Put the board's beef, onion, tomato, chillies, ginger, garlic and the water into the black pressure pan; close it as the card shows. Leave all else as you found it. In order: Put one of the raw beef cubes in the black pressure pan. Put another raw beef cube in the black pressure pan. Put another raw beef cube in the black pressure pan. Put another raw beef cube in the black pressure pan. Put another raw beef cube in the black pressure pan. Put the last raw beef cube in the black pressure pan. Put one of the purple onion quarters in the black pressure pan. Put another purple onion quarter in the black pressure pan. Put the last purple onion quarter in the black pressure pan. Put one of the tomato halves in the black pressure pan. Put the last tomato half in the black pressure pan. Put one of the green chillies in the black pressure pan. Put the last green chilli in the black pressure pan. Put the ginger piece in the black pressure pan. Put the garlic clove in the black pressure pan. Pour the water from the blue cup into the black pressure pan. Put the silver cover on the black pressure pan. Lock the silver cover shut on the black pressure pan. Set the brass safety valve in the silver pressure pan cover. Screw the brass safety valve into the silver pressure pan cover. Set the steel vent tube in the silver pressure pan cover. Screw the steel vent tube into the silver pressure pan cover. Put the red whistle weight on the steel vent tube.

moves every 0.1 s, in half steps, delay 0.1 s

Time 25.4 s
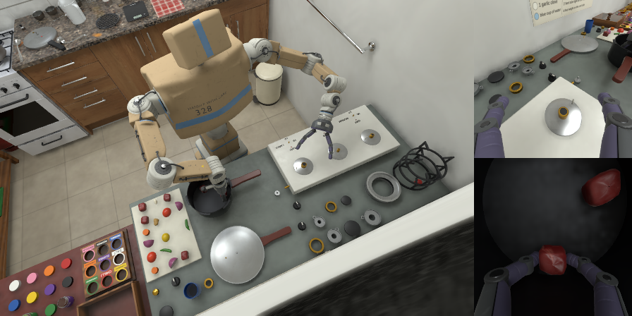C562 R456789346500600500475500597033t500475646i500525646e415688330 L565748378468553422407500538126t500575646i500426647e570718484

Rt500496500i500504500
Rt500496500i500505500
hold
Rt500498500i500502500
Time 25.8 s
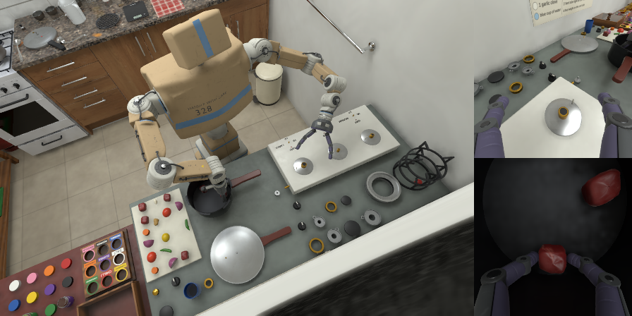C562 R456789346500600500475500597043t500470646i500529646e415688330 L565748378468553422407500538126t500575646i500426647e570718484

Ri500501500
R498490502t500499500i500501500
R498478502
R498456500
R498430500
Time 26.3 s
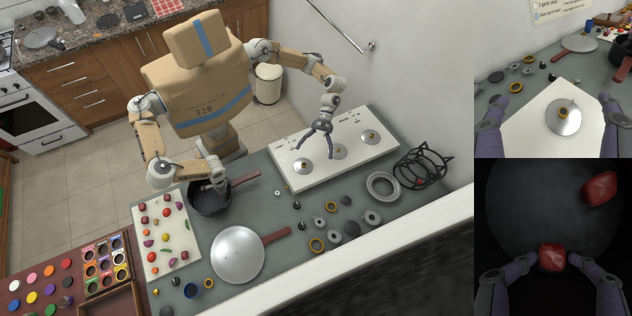C562 R457786346500600500475500597045t500469646i500530646e414685330 L565748378468553422407500538126t500575646i500426647e570718484

R494410498t500496500i500504500
R490400492500502500500
R476414472t500497500i500503500
R456448442500504500500
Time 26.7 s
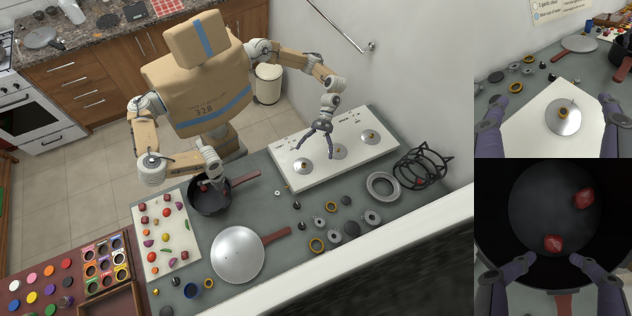C562 R456767344501600499476501597051t500466646i500533646e408672329 L565748378468553422407500538126t500575646i500426647e570718484

R442478420500504500500
R438494412498504500500
R436498412498506498500
R438498414498506498500
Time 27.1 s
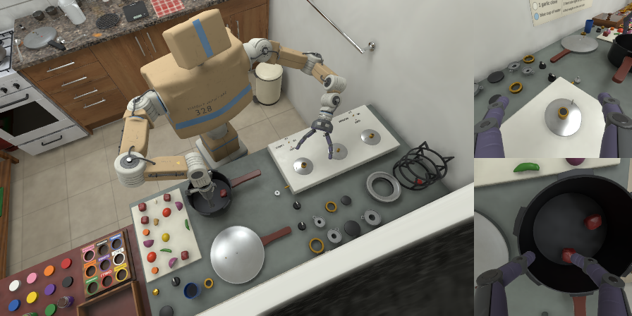C562 R444762327501600499479501598051t500466646i500534646e392671326 L565748378468553422407500538126t500575646i500426647e570718484

R436498412498506500500e452496500
R436498412498504500500
R440500412496504498500
R442506410496506498500
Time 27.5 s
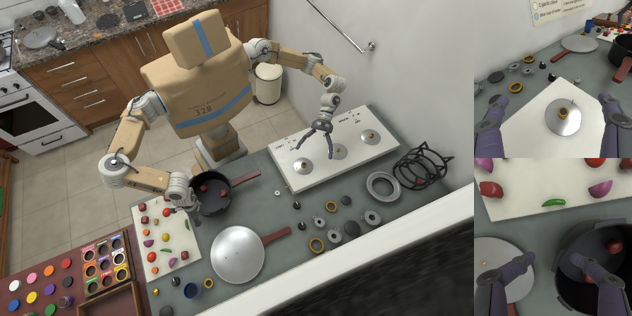C562 R430762308502600499482502598051t500466646i500534646e382671327 L565748378468553422407500538126t500575646i500426647e570718485

R446512410496506500500
R452520408496506500500
R458524410
R464524418496504498500
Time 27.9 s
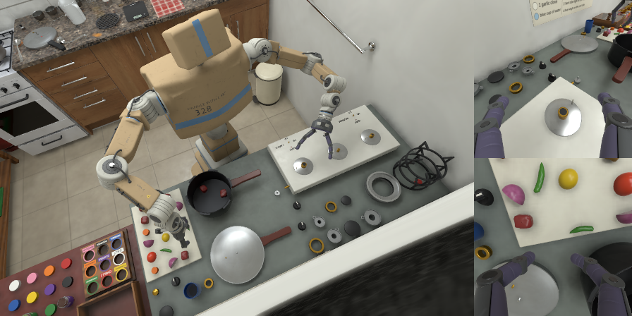C562 R419766288503600497487503599051t500466646i500534646e384676326 L565748378468553422407500538126t500575646i500426647e570718485

R472520434496504498500
R482514456
R492506478e534526500
hold
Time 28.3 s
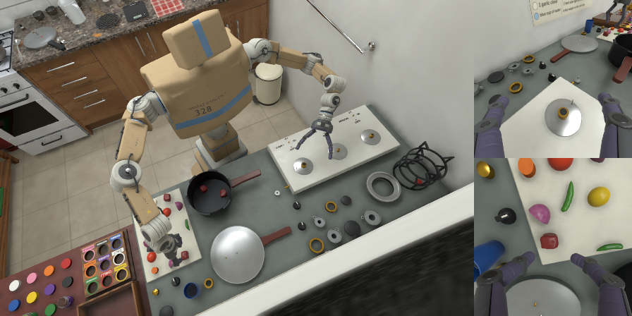C562 R414770275504600496489504599051t500466646i500534646e391681325 L565748378468553422407500538126t500575646i500426647e570717485

hold
hold
hold
hold
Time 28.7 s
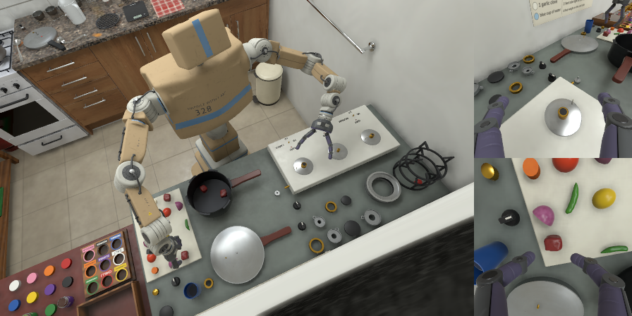C562 R414771274503600496489505599051t500466646i500534646e391682325 L565748378468553422407500538126t500575646i500426647e570717485

hold
R498500506
hold
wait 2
R500506504498494502500
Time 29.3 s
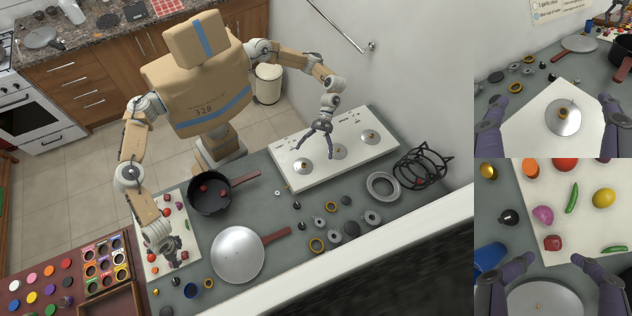C562 R414771274503600496489505599051t500466646i500534646e391682325 L565748378468553422407500538126t500575646i500426647e570717485

R502518502498488504500
R502534500498480506500
R502548500496476508500e536544504
R500550502
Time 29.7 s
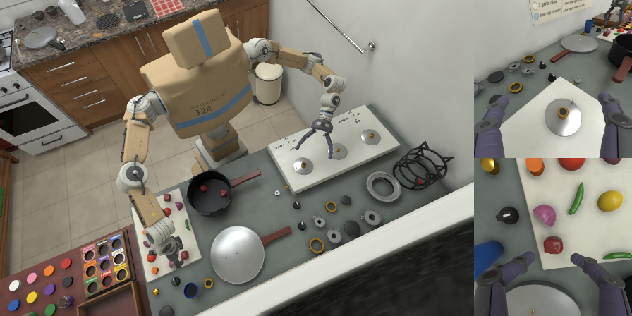C562 R415777274500600495477505597051t500466646i500534646e395687326 L565748378468553422407500538126t500575646i500426647e570717485

R498544504498494502500
R498532504
R498520504
R498510502
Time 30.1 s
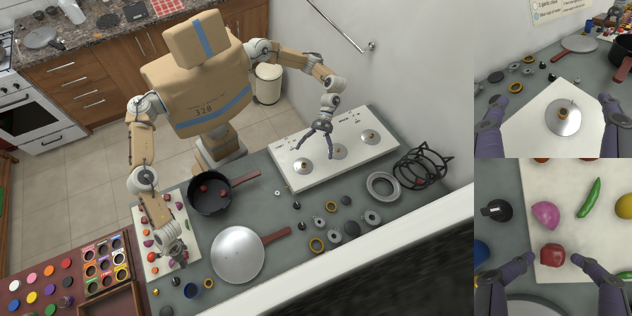C562 R415786274499600494472506596051t500466646i500534646e398693326 L565748378468553422407500538126t500575646i500426647e570717485

hold
hold
Rt500505500i500495500
hold
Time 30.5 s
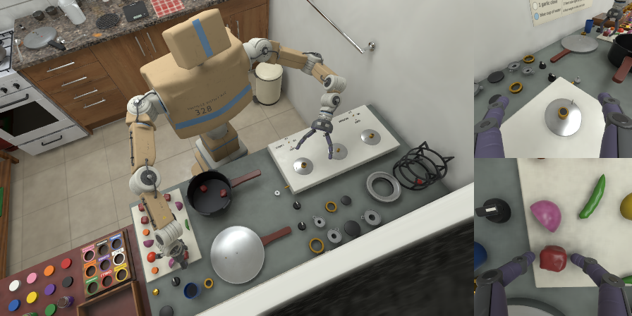C562 R415787273499600493473506596050t500466646i500533646e399694327 L565748378468553422407500538126t500575646i500426647e570717485

Rt500505500
Rt500505500i500495500
Rt500505500i500495500
Rt500505500
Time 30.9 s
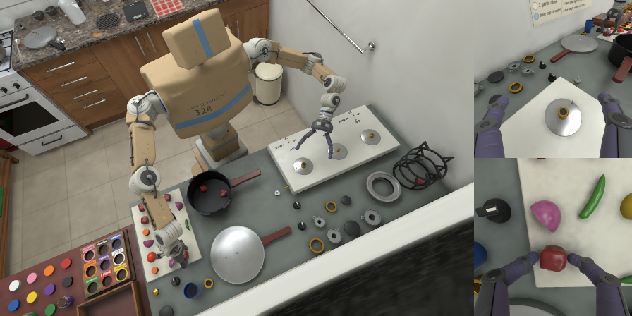C562 R415787273499600493473506596037t500473646i500527646e399694327 L565748378468553422407500538126t500575646i500426647e570717485

Rt500505500i500495500
Rt500501500i500499500
Rt500503499i500494499
Rt500507498i500489497
Rt500509497i500486496
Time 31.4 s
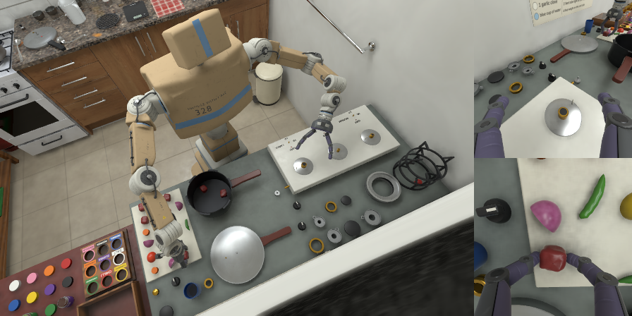C562 R415787273499600493473506596033t500476646i500525647e399694327 L565748378468553422407500538126t500575646i500426647e570717485

hold
Rt500509497i500487496
hold
hold
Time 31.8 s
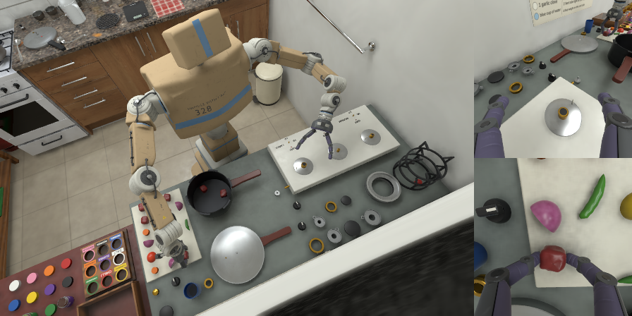C562 R415787273499600493473506596030t500477646i500524646e399694327 L565748378468553422407500538126t500575646i500426647e570717485

hold
hold
R496496506
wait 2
R498496504
hold
R498494504
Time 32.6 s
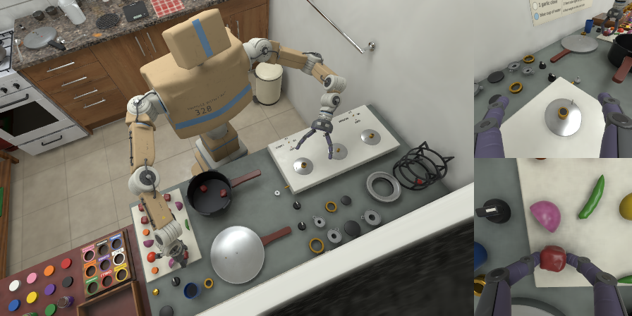C562 R415787273499600493473506596030t500477646i500524646e398694327 L565748378468553422407500538126t500575646i500426647e570717485

R498484504
R498468506
R498442512
R502422522502502500500
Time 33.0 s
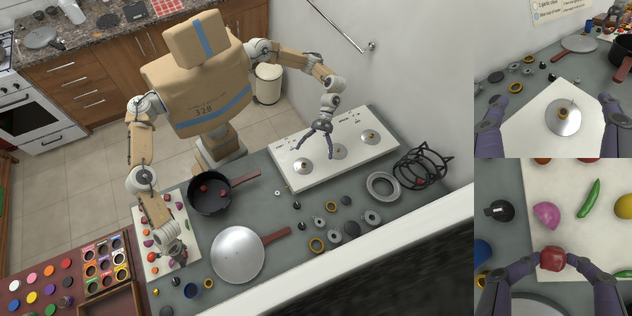C562 R415780274499600493473506596030t500477646i500524646e395688326 L565748378468553422407500538126t500575646i500426647e570717485

R514422548
R528434576504500500500
R534448592504500498500
R534460596504502498500e472462506
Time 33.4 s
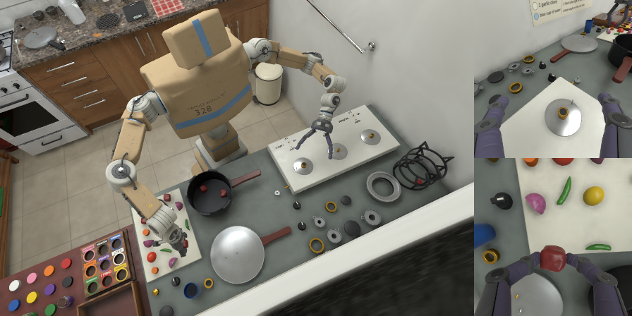C562 R420766288500600494473505596030t500477646i500524646e383678326 L565748378468553422407500538126t500575646i500426647e570717485

R532468602504502500500e486464506
R526474606506502500500e494468506
R518482610506502500500e492480504
R506492612506502500500e488492502
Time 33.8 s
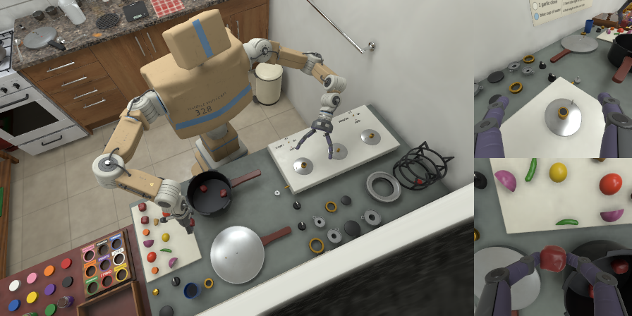C562 R426761309500600496474504597030t500477646i500524646e379671327 L565748378468553422407500538126t500575646i500426647e570718484

R502498614508502500500e492504500
R500504610
R500524600506500500500
R500548584
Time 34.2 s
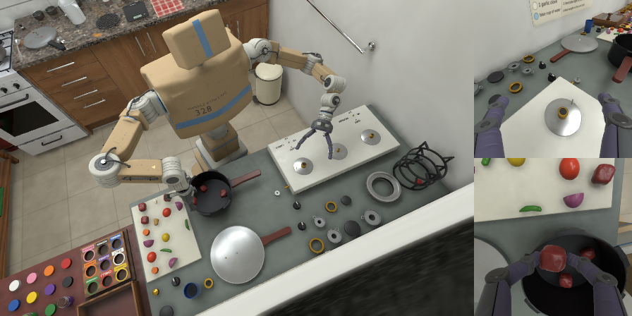C562 R427763332500600498475502597030t500477646i500524646e378672327 L565748378468553422407500538126t500575646i500426647e571718484

R500576552504502500500
R498594522
R498586504
R498568502
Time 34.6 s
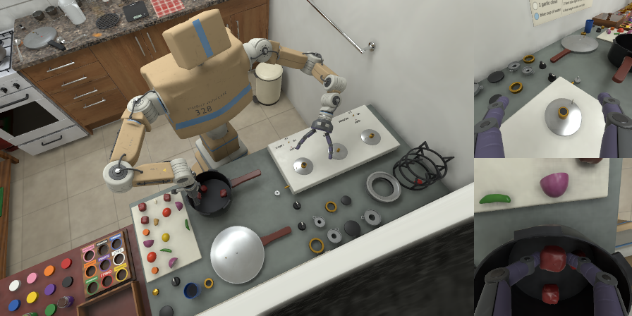C562 R427781339499600500476500597030t500477646i500524646e383684325 L565748378468553422407500538126t500575646i500426647e571718484

R498546502
R498530502
R498514502
hold
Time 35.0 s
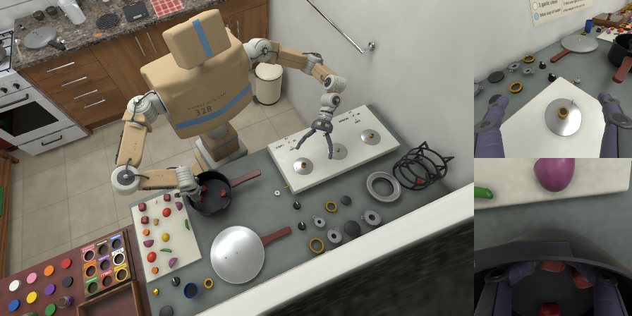C562 R427788339500600500476500597030t500477646i500524646e384690325 L565748378468553422407500538126t500575646i500426647e571718484

R498498500
hold
Rt500506499i500489497
Rt500502499i500496499
Rt500499500i500501500
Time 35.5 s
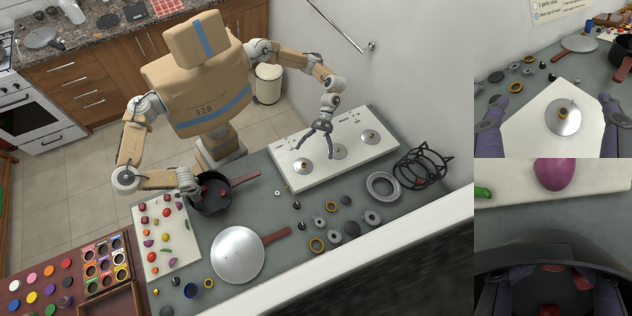C562 R427788339500600500476500597031t500476646i500524646e384690325 L565748378468553422407500538126t500575646i500426647e571718484

Rt500497500i500503500
Rt500496500i500505500
hold
Rt500497500i500502500
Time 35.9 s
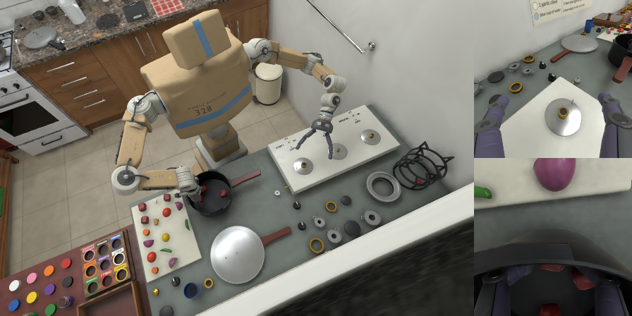C562 R427788339500600500476500597039t500472646i500528646e384690325 L565748378468553422407500538126t500575646i500426647e571718484

Ri500501500
R498496502
R498488502t500499500
R498478500
R498460500
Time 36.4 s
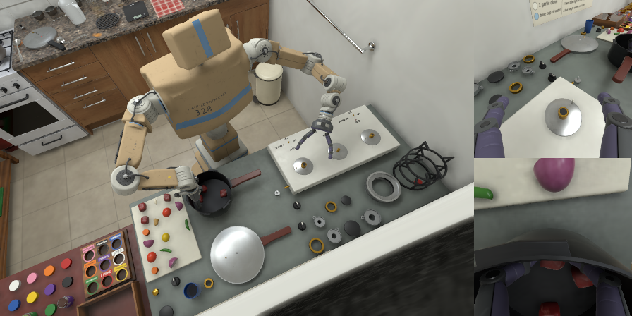C562 R427786339500600500476500597042t500470646i500529646e383688325 L565748378468553422407500538126t500575646i500426647e571718484

R498442502e494458500 Le500500494
R498424502e492446502
R498418502e488446502
R498422502e488446504
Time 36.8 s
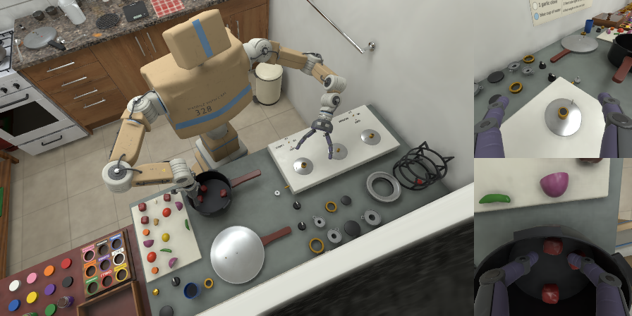C562 R427771339500600499476501597042t500470646i500529646e381678326 L565748378468553422407500538126t500575646i500426647e570718484

R498434502e494442506
R498454500e498456506
R498470500
hold
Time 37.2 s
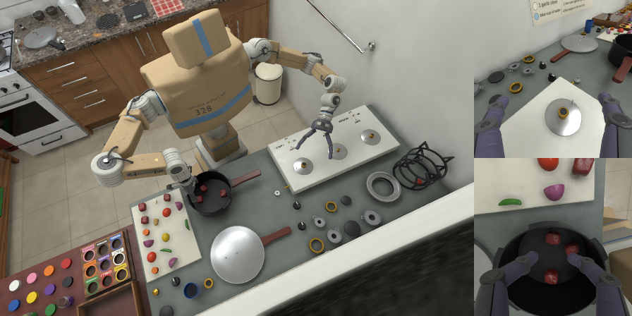C562 R427761339500600500476500597042t500470646i500529646e380669327 L565748378468553422407500538126t500575646i500426647e570718484

hold
R500498502
hold
hold
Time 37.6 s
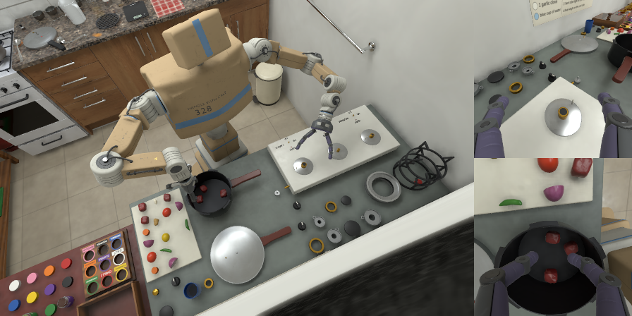C562 R427761339500600500476500597042t500470646i500529646e380669327 L565748378468553422407500538126t500575646i500426647e570718484

B494501501
B486501502
B485501502
B491501501
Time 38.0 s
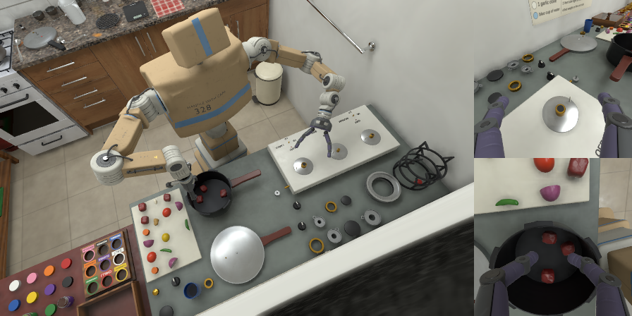C562 R425760343500600500475500597042t500470646i500529646e378669331 L563748383468553421407500537126t500575646i500426647e568717489

hold
hold
hold
hold
